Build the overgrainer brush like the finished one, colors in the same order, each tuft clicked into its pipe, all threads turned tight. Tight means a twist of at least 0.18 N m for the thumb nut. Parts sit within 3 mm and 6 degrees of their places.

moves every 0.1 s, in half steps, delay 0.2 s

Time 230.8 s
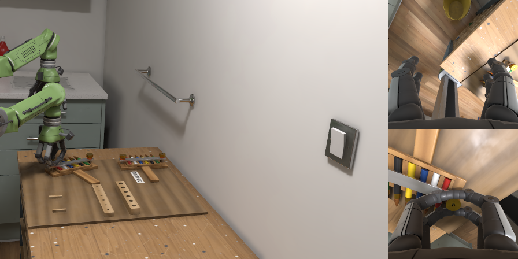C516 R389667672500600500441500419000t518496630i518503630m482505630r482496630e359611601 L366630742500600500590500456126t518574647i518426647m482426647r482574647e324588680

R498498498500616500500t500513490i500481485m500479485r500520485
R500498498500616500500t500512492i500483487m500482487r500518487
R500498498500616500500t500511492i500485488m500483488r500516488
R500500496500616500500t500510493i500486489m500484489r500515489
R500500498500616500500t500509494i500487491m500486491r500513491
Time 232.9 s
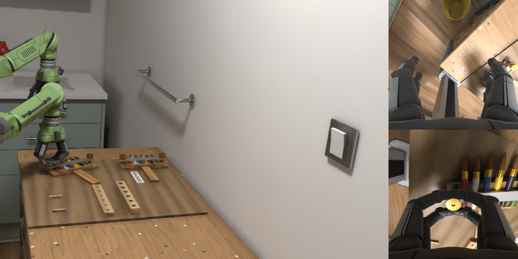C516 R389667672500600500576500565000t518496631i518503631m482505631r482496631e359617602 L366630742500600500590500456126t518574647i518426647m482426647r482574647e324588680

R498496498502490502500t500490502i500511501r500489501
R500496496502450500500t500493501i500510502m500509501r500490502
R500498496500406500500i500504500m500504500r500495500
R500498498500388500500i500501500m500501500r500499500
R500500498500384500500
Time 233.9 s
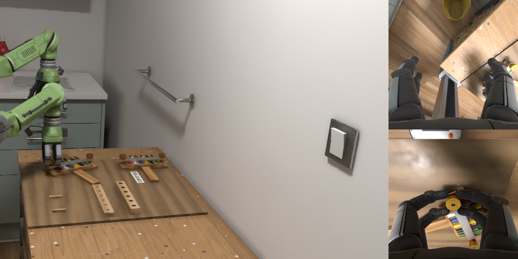C516 R389667672500600500442500582014t518485631i518515631m482515631r482485631e359615602 L366630742500600500590500456126t518574647i518426647m482426647r482574647e324588680

R500498498502384500500
R500500498500386498500
R500500498500384498500
R500498498500384500500
R500498498500384500500
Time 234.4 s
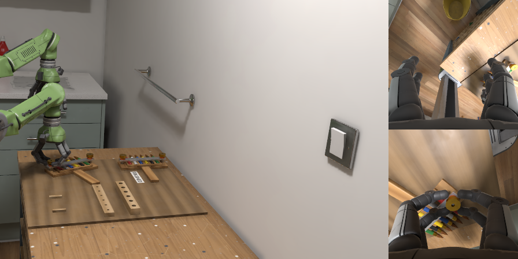C516 R389667672500600500401500485013t518485631i518515631m482515631r482485631e359613601 L366630742500600500590500456126t518574647i518426647m482426647r482574647e324588680

R498498496500384500500
R498498496500384500500
R500498498502384500500
R500498498502386500500
R498498498500386500500
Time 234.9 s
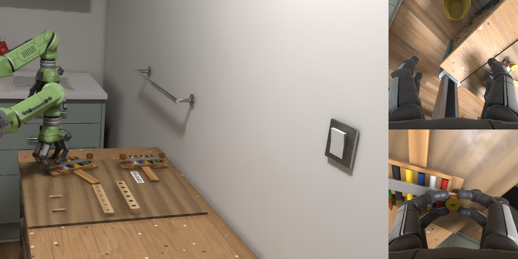C516 R389667672500600500469500405013t518485631i518515631m482515631r482485631e359611601 L366630742500600500590500456126t518574647i518426647m482426647r482574647e324588680

R498500498500384500500
R500500496500384500500
R500498496502392500500
R500498498502434500500
R498498498500476500500
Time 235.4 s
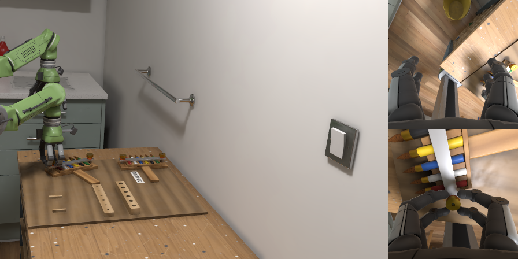C516 R389667672500600500569500427013t518485631i518515631m482515631r482485631e359608601 L366630742500600500590500456126t518574647i518426647m482426647r482574647e324588680

hold
hold
Rt500503500i500497500m500497500r500503500
R500498496500502500500t500505500i500495500m500495500r500505500
Ri500495500m500495500r500505500
R500500498502502500500t500504500i500495500m500495500r500505500
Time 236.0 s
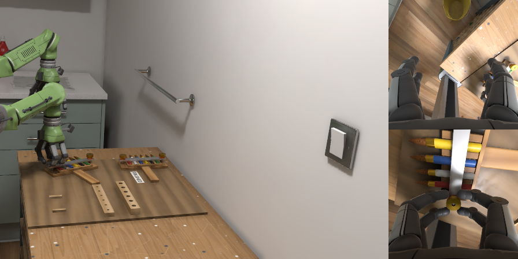C516 R389667672500600500576500435009t518488631i518513631m482513631r482487631e359608601 L366630742500600500590500456126t518574647i518426647m482426647r482574647e324588680

Rt500504500i500495500m500495500r500505500
R500498496500510500500t500504500i500495500m500495500r500505500
R500498496500550500500t500504500i500496500m500495500r500505500
R498498498500592500500t500504497i500493496m500493496r500507496
R498498498500612500500t500512490i500481486m500481486r500519486
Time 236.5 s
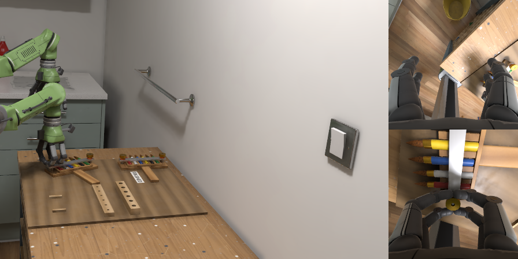C516 R389667672500600500563500423000t518493632i518507631m482507631r482493631e359609601 L366630742500600500590500456126t518574647i518426647m482426647r482574647e324588680

R500498498500616500500t500520483i500471474m500471473r500528474
R500498498500616500500t500523479i500468468m500467467r500532468
R500498498500616500500t500522481i500470469m500468468r500531469
R498496498500616500500i500469469
R498496498500616500500t501520483i500472473m500470473r500529473
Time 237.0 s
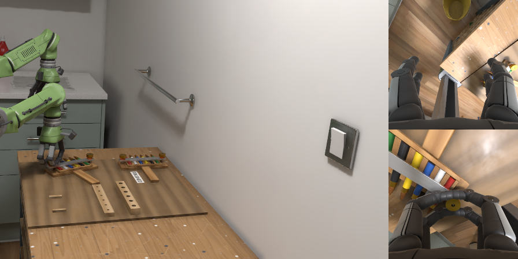C516 R389667672500600500461500408000t518496630i518503630m482505630r482496630e359611601 L366630742500600500590500456126t518574647i518426647m482426647r482574647e324588680

R500498498500616500500t501516487i500477480m500476480r500524480
R500498498500616500500t500513490i500482485m500480485r500519485
R500498498500616500500t500510493i500486489m500484489r500515489
R500498498500616500500i500485488m500483488r500516488
R500498498500614500500
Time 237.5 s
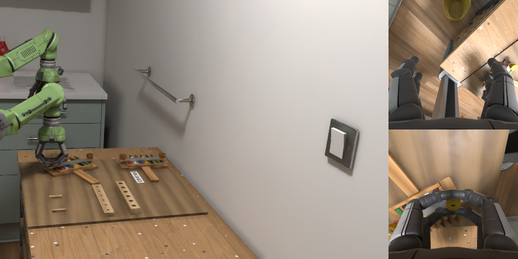C516 R389667672500600500400500494000t519496630i518503631m482505631r482496631e359614601 L366630742500600500590500456126t518574647i518426647m482426647r482574647e324588680

R498498498500614500500t500509493i500487489m500485489r500514489
R498498496500616500500i500487490m500485490r500514490
R498498496500616500500t500511492i500485488m500483488r500516488
R500500498500616500500t500510493i500486489m500484489r500515489
R500500498502616500500i500487490m500485490r500514490
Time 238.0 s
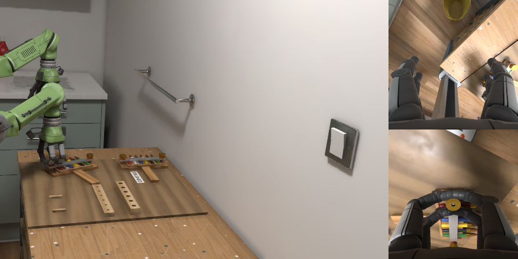C516 R389667672500600500449500586000t519496631i518503631m482505631r482496631e359615601 L366630742500600500590500456126t518574647i518426647m482426647r482574647e324588680

R500498496502614500500i500486489m500484489r500515489
R500498496500616502500t500509493i500487490m500486490r500514490
R500500498500616502500t500508494i500489491m500487491r500512491
R500500498500608500500i500488491
R498498498500568498500t500511492i500484488m500483487r500517487
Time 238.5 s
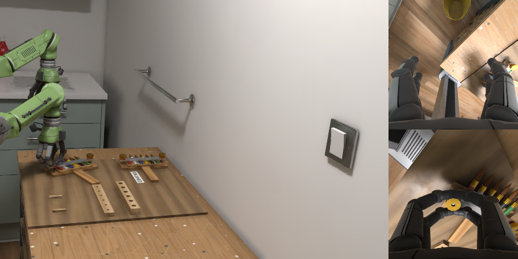C516 R389667672500600500554500584000t519496630i518503631m482505631r482496631e359617602 L366630742500600500590500456126t518574647i518426647m482426647r482574647e324588680

Rt500510493i500485489m500484489r500515489
Rt500509494i500488491m500486491r500513491
Rt500506495i500491493m500489493r500510493
Rt500505496i500492494m500491494r500509494
Rt500501497i500497496m500495496r500504496
R500498496t500494499i500505498m500504498r500496498
Rt500489501i500511500m500510500r500490500
R500498498502490500500i500512501r500489501
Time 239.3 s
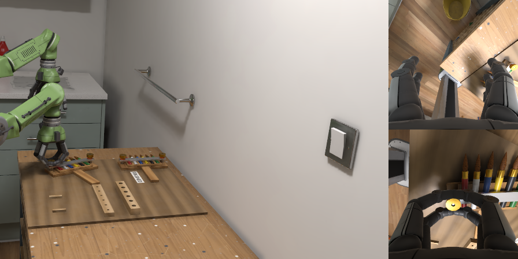C516 R389667672500600500576500565000t519496630i518503630m482505631r482496631e359617602 L366630742500600500590500456126t518574647i518426647m482426647r482574647e324588680

R498498498502450500500t500493501i500510502m500508501r500490501
R498498496500408500500t500498500i500504501r500495500
R500498496500388500500m500501500r500499500
R500498498500384500500
R500500498500384500500
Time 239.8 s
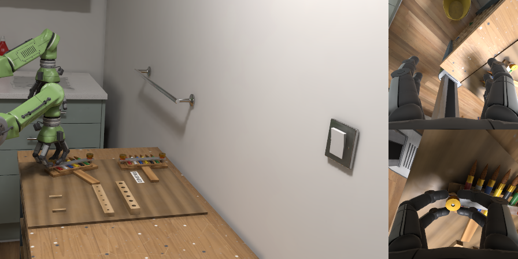C516 R389667672500600500537500593014t519485631i518515631m482515631r482484630e359617601 L366630742500600500590500456126t518574647i518426647m482426647r482574647e324588680

R500500498500384500500
R500498498500384500500
R498498498500386498500
R498498496500386498500
R498498498500384500500
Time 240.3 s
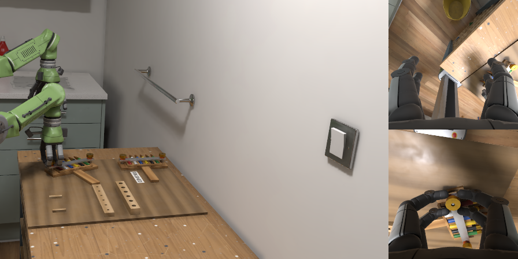C516 R389667672500600500434500575014t519485631i518515631m482515631r482485631e359615601 L366630742500600500590500456126t518574647i518426647m482426647r482574647e324588680

R500498498500384500500
R500498498500384500500
R500500496500384500500
R500498498500384500500
R498498498502384500500
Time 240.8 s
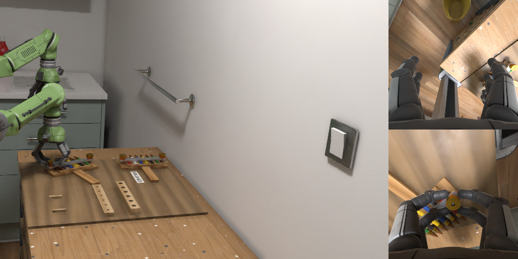C516 R389667672500600500403500475014t519485631i518515631m482515631r482485631e359613601 L366630742500600500590500456126t518574647i518426647m482426647r482574647e324588680

R498498496502384500500
R500498496500384498500
R500498498500384498500
R498500498500384500500
R498498498500384500500
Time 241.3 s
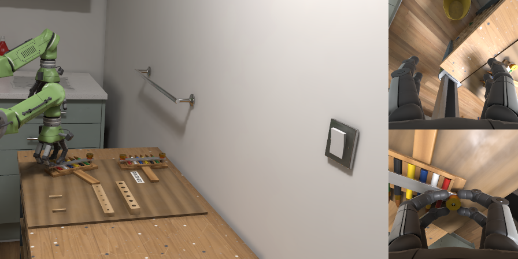C516 R389667672500600500479500402014t519485631i518515631m482515631r482485631e359611601 L366630742500600500590500456126t518574647i518426647m482426647r482574647e324588680

R500498498500384500500
R500500496500392500500
R500498496502434500500
R500498498502478500500
hold
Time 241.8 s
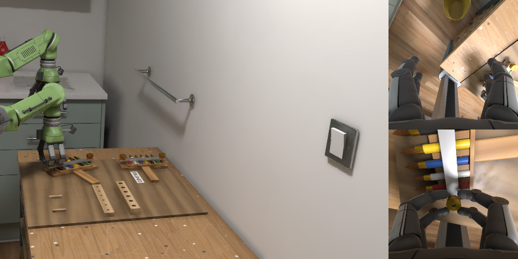C516 R389667672500600500575500434014t519485631i518515631m482515631r482485631e359609601 L366630742500600500590500456126t518574647i518426647m482426647r482574647e324588680

hold
R498498498t500503500i500497500m500497500r500503500
Rt500506500i500495500m500495500r500505500
R498498498500502500500i500495500m500495500r500505500
Rt500504500i500495500m500495500r500505500
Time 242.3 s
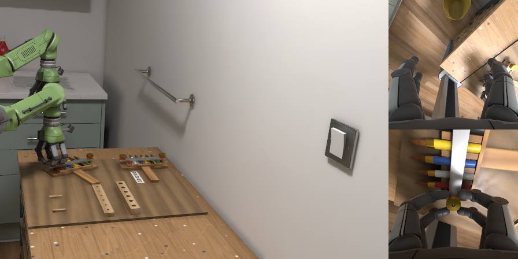C516 R389667672500600500576500435009t519488631i518513631m482513631r482487631e359609601 L366630742500600500590500456126t518574647i518426647m482426647r482574647e324588680

R500498496500502500500t500504500i500495500m500495500r500505500
R500498496500510500500i500495500m500494500r500505500
R500500498500550500500t500504500i500495500r500505500
R498500498500592500500t500506495i500489493m500489493r500511493
R498498498500612500500t500514489i500479484m500479483r500520484
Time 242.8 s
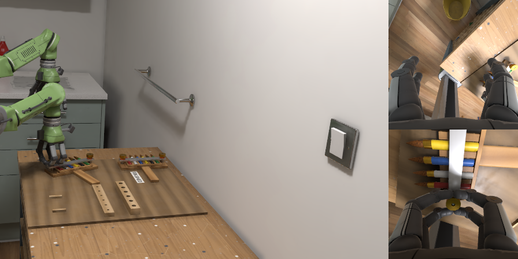C516 R389667672500600500563500422000t519493631i518507632m482507632r482493631e359609601 L366630742500600500590500456126t518574647i518426647m482426647r482574647e324588680

R500498498500616500500t500520483i500472474m500471473r500528475
R500496498500616500500t500522481i500469470m500469470r500530471
R500496498500616500500t500522481i500469469m500468469r500531470
R498498498500616500500i500469469
R500498498500616500500r500532470
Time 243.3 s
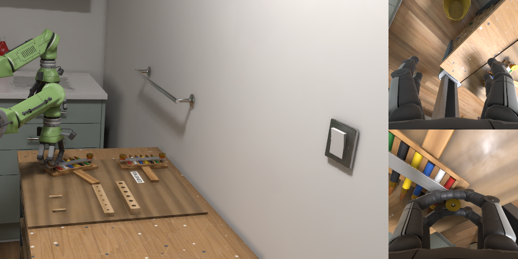C516 R389667672500600500461500408000t519496630i518504630m482505630r482495629e359612601 L366630742500600500590500456126t518574647i518426647m482426647r482574647e324588680

R500496498500616500500
R500496498500616500500t499521481i500470470m500468470r500531471
R498498498500614500500t499520483i500471473m500470473r500529474
R498498498500616500500t500517486i500475478m500474477r500525478
R500498498500616500500t500522480i500468468m500467467r500531467
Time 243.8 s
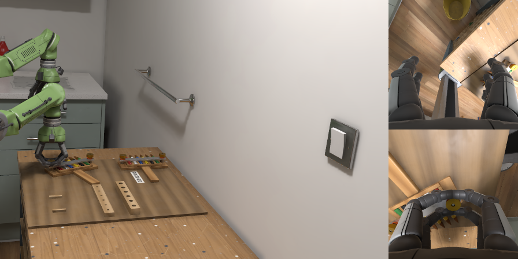C516 R389667672500600500400500493000t518496630i518504630m482505631r482496631e359614601 L366630742500600500590500456126t518574647i518426647m482426647r482574647e324588680

R500498496500616500500
R500498496500616500500t500515488i500478482m500477481r500522481
R500498498500616500500t500522479i500468467m500467466r500532467
R498498498500614500500
R498498498500616500500
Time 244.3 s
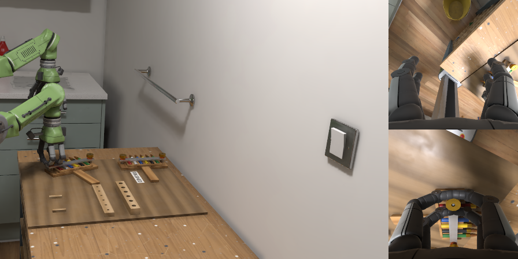C516 R389667672500600500449500586000t518496630i518504631m482504631r482496631e359616601 L366630742500600500590500456126t518574647i518426647m482426647r482574647e324588680

R500498498500616500500t500523479
R500498496500616500500r500532466
R500498496502616500500
R500498498502608500500t500508495i500488492m500487491r500512491
R498498498500568500500
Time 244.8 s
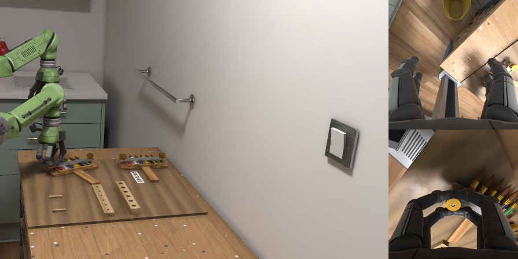C516 R389667672500600500554500584000t518496630i518504631m482504631r482496631e359617601 L366630742500600500590500456126t518574647i518426647m482426647r482574647e324588680

Rt500523479i500467467m500467466r500532466
Rt500511492i500485488m500484488r500516488
Rt500507495i500490493m500490493r500510493
Rt500504497i500494496m500493496r500506496
Rt500500498i500499497m500498497r500501497
Rt500491500i500508499m500508499r500492499
